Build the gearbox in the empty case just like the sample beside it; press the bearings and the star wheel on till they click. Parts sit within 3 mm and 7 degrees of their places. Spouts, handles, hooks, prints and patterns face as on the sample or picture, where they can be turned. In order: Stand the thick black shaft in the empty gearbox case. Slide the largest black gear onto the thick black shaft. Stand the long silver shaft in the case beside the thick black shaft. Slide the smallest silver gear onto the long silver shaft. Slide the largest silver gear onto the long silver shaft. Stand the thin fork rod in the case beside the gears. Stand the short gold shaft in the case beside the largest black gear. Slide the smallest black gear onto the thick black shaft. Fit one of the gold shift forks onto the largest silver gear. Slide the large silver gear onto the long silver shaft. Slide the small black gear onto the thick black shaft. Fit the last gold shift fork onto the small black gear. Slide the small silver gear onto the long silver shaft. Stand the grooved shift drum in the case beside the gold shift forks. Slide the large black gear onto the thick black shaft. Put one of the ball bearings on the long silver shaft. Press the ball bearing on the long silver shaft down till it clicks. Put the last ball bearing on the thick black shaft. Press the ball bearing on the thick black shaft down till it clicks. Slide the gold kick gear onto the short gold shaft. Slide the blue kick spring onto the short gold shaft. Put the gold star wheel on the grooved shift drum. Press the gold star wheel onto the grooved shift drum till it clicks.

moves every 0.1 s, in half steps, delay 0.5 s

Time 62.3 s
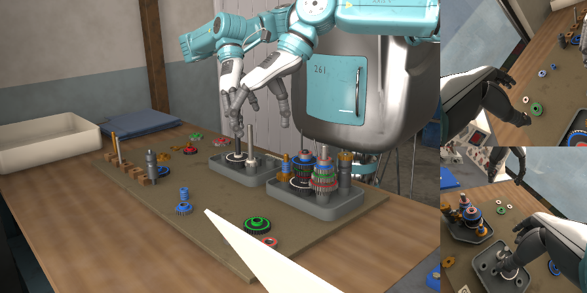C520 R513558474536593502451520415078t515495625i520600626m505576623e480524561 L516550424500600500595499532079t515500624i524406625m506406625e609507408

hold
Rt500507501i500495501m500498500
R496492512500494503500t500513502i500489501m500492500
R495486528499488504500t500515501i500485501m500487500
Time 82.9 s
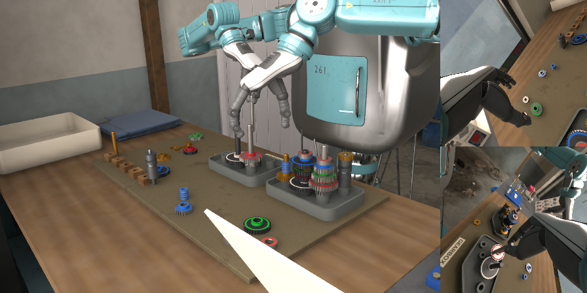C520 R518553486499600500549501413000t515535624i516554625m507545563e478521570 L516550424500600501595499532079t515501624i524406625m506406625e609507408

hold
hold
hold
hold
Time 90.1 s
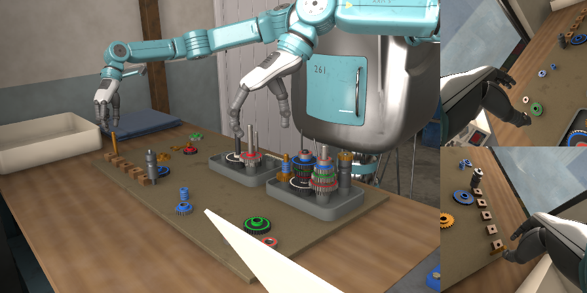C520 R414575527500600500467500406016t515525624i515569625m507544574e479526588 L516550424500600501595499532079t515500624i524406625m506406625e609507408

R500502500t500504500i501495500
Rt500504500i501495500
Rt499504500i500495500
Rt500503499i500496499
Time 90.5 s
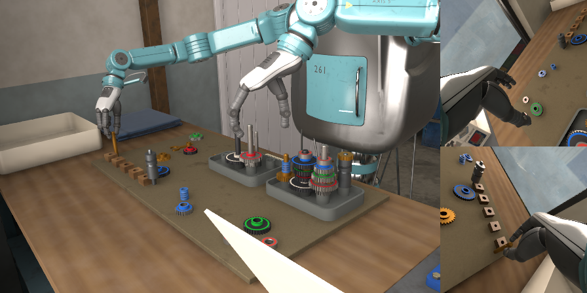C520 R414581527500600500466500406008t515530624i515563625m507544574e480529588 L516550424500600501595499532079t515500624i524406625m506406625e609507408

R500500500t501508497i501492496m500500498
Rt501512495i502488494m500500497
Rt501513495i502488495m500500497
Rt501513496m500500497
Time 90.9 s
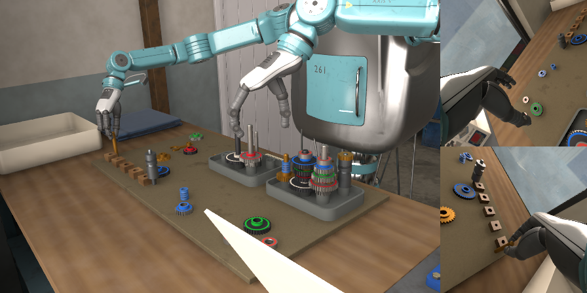C520 R414582527500600500466500406002t515534625i516558626m507544574e480529588 L516550424500600500595499532079t515500624i524406625m506406625e609507408

Rm500500497
Rm500500497
hold
Rm500500497
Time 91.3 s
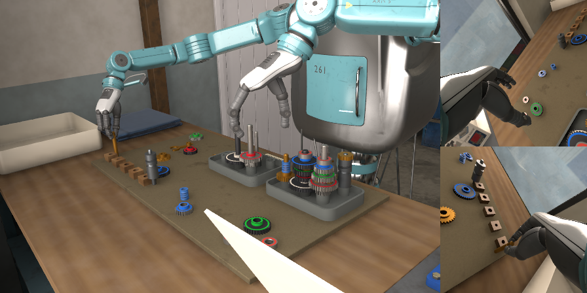C520 R414582527500600500466500406000t515535624i516556625m507544573e480529588 L516550424500600501595499532079t515500624i524406625m506406625e609507408

hold
R500492500
R500478500m500500497
R506456499e497476515
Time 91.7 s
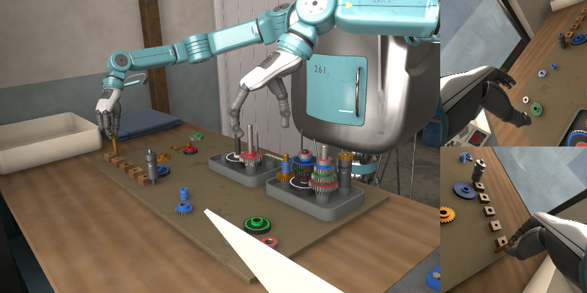C520 R414582527500600500466500406000t515536624i516557625m507544569e480529587 L516550424500600500595499532079t515501624i524406625m506406625e609507408

R513436495e498468523
R536432487500498500500m500501498
R569446473500496500500
R593466466500494500500
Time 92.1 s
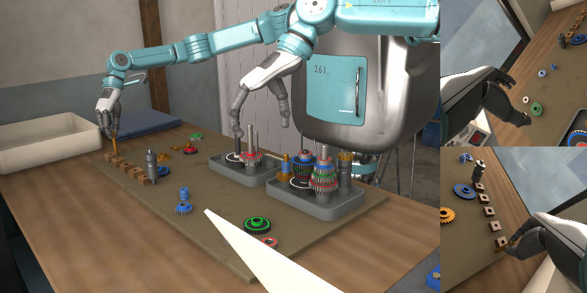C520 R414580527500600500466500406000t515536624i516557625m507544566e480528588 L516550424500600501595499532079t515500624i524406625m506406625e609507408

R603482463498494499500
R607490461498492499500
R605494460
R605494460501494498500
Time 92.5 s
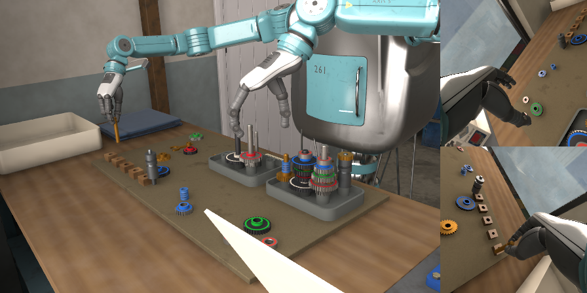C520 R421568524499600500467500405000t515536624i516557625m507545563e480523595 L516550424500600501595499532079t515500624i524406625m506406625e609507408

R605494460501492498500e501494506
R607494461498492499500
R605492460498494499500
R605494460501494498500
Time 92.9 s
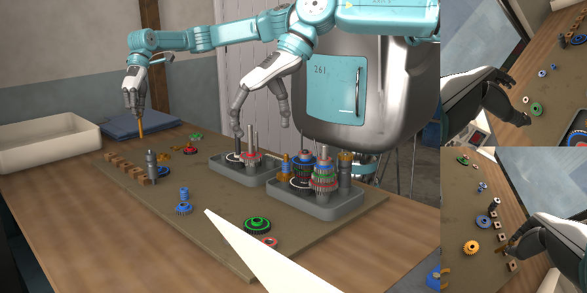C520 R440565517499600500471500404000t515536624i516557625m507545563e482522601 L516550424500600501595499532079t515500624i524406625m506406625e609507408

R605494460501492498500
R604496461498492499500
R604502461498494499500
R594514464500494500500
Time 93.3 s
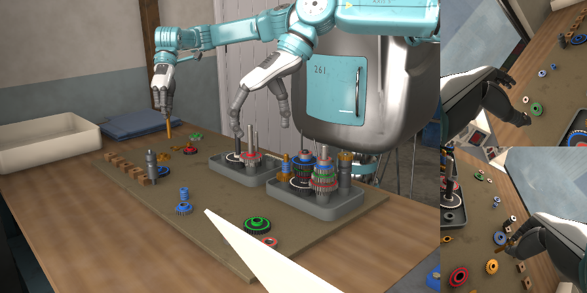C520 R462564509499600500475499403000t515536624i516557625m507545563e482522603 L516550424500600501595499532079t515500624i524406625m506406625e609507408

R577532471e496518458
R551540480501496498500
R524536490
R507524497
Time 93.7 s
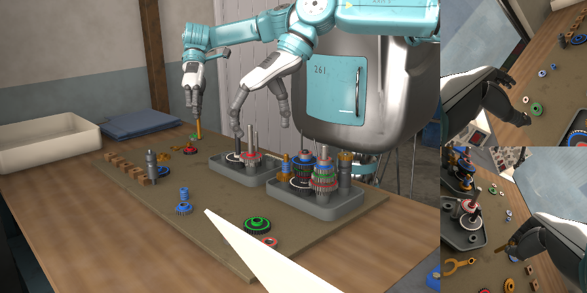C520 R483563501499600500480499402000t515536624i516557625m507545563e481523598 L516550424500600500595499532079t515500624i524406625m506406625e609507408

R500514500
Rt502512496
hold
hold
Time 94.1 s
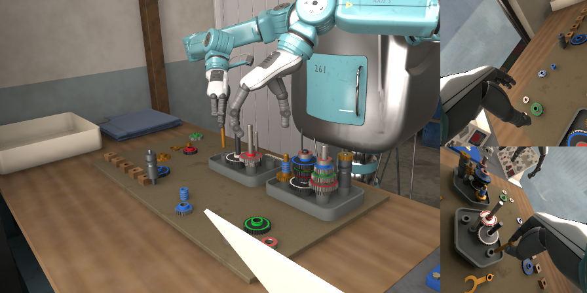C520 R498569495499600500483500401000t515536624i516557625m507545563e480527589 L516550424500600500595499532079t515501624i524406625m506406625e609506408

hold
hold
hold
R499502502497500500500
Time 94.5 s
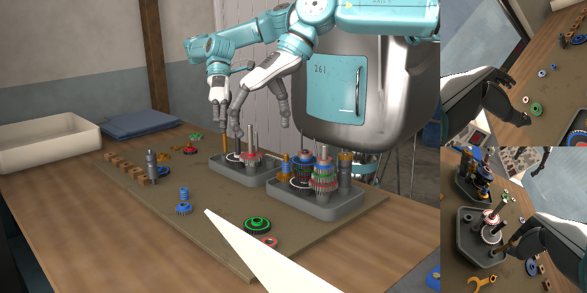C520 R498572495500600500483500401000t515536624i516557625m507545563e480529589 L516550424500600501595499532079t515500624i524406625m506406625e609507408

R499504504496500499500
R501506506
R500506503
R500506500
R500508500
R500508500
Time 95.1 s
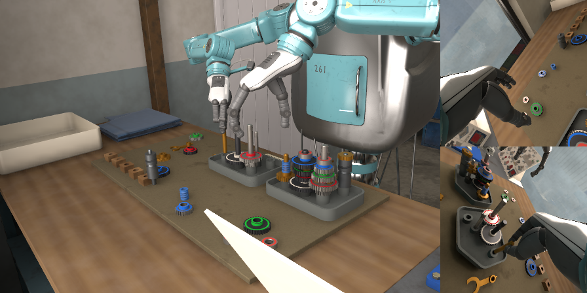C520 R498572496500600499483499401000t515536624i516557625m507545563e480529589 L516550424500600501595499532079t515501624i524406625m506406625e609507408

R500508500
R500508500
R500510500
R500510500
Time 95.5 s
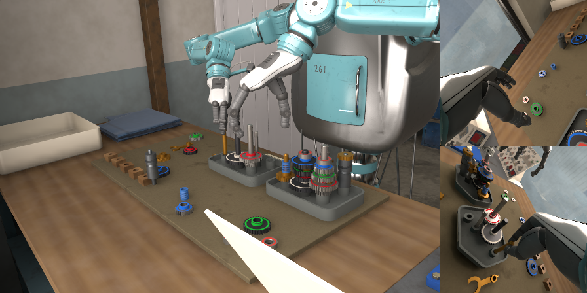C520 R498574496500600498483498401000t515536624i516557625m507545563e481530591 L516550424500600501595499532079t515501624i524406625m506406625e609507408

R500510500
R500512500
R500512500
R500510500
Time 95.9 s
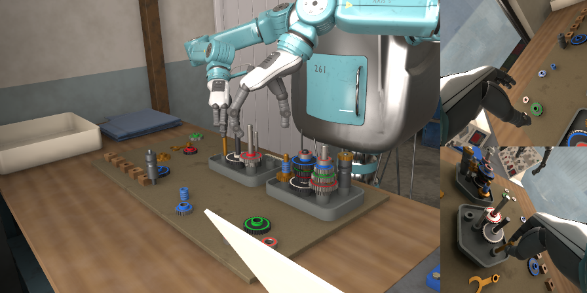C520 R498575496500600498483498401000t515536624i516557625m507545563e481531591 L516550424500600501595499532079t515501624i524406625m506406625e609507408

R500506500
hold
hold
R500500500t501508498i501492498
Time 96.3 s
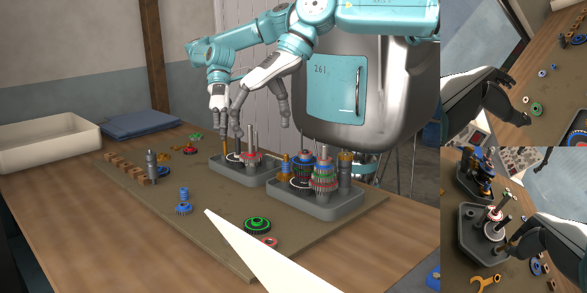C520 R498578496500600498483498401000t515536624i516557625m507545563e481532591 L516550424500600501595499532079t515500624i524406625m506406625e609507408

R500498500t500502500i500498500
Rt500499500i500501500
Rt500499500
Rt500498499i500502499
Rt500498500i499502500
Rt500494500i499506500m500500502
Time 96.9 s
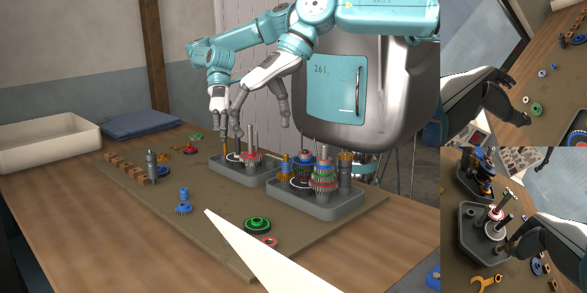C520 R498579496500600498483498401001t515535624i516557625m507545563e482533591 L516550424500600500595499532079t515501624i524406625m506406625e609507408

Rt500496500m500497504
Rt500497500m500499505
Ri500502500m499499508
R500492500
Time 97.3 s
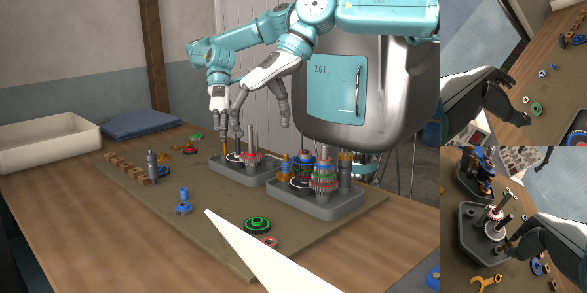C520 R498578496500600498483498401004t515533624i516559625m507545563e482532591 L516550424500600501595499532079t515501624i524406625m506406625e609507408

R500480500t500499500m500500505
R500464500
R500450500m500500502
R500446500
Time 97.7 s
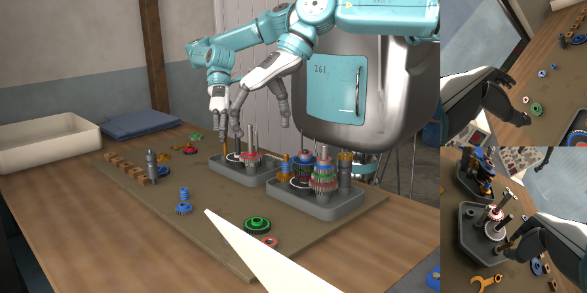C520 R498578496500600498483498401010t515529624i515564625m507544567e482532591 L516550424500600500595499532079t515500624i524406625m506406625e609507408

R500450500
R500464500
hold
hold
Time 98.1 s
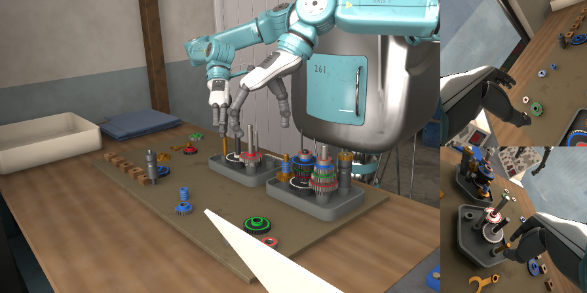C520 R498572496500600498483498401011t515528624i515565625m507543573e481530591 L516550424500600500595499532079t515501624i524406625m506406625e609507408

R500500500
hold
hold
Rt500496502i500506502m500500505
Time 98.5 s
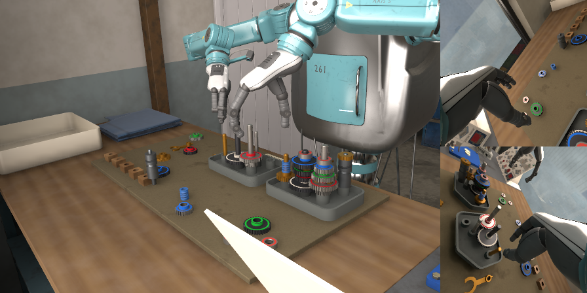C520 R498564496500600498483498401011t515528624i515565625m506543574e480527590 L516550424500600500595499532079t515500624i524406625m506406625e609507408

Rt500484503i501518503m499505523
Rt500471501i504530501m498528544
Rt501467498i507531498m497551545
Rt501474496i506523496m501557527
Ri505512497m502535508
Rm503519499
Rm501507499
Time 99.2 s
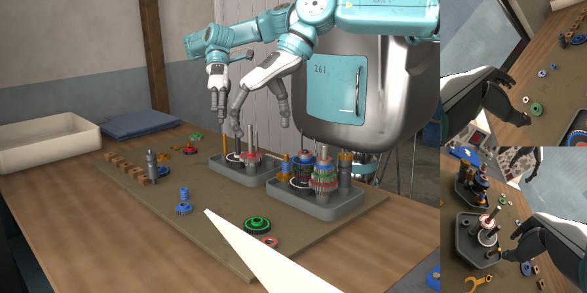C520 R498564496500600498483498401037t515514627i516583628m505548598e480526590 L516550424500600500595499532079t515500624i524406625m506406625e609507408

hold
hold
hold
hold
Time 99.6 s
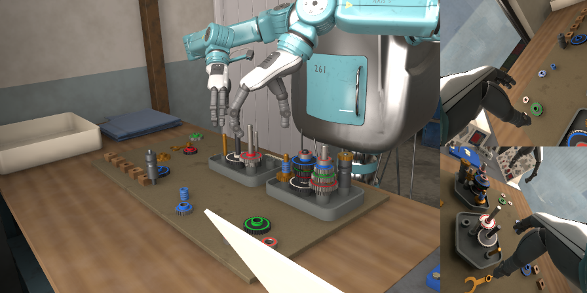C520 R498564496500600498483498401096t515489623i523605624m506602625e480526590 L516550424500600500595499532079t515500624i524406625m506406625e609507408

R486510517500510500500t500510501i500496501m500495500
R469520537500518500500t500515501i500491501m500490500
R449532557500528500500t500517501i500488500m500487500
R438538569500534500500t499514501i500488500m500487501
R433544577500538500500t499507501i500489500m500487501e527486579
R431546579503538500500t500506500i500494500m500489500
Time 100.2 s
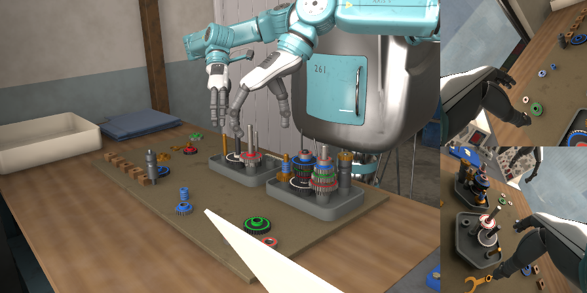C520 R497564496500600498483498401096t515488623i524606624m506606625e480527590 L516550424500600501595499532079t515500624i524406625m506406625e609507408

R433552577503538500500i500495500m500495500
R440558570503534500500t500498500i501500500m500500499
R456562552500526500500t500503500i500497500m500498500
R471560533500516500500t500501500m500498500
